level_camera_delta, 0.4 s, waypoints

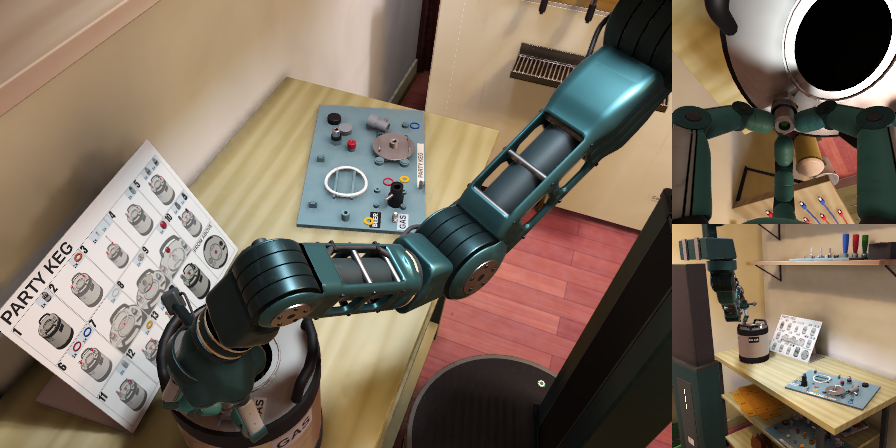R -121 652 307, 0 100 1, 99 0 16, 19, tips 0 -18 136, 16 9 136, -15 8 135. Base. Camera 1705, 0 73 68, 100 0 0

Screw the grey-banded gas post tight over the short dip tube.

R498501503500501500497t500500501i500500501m503498501 B500500500
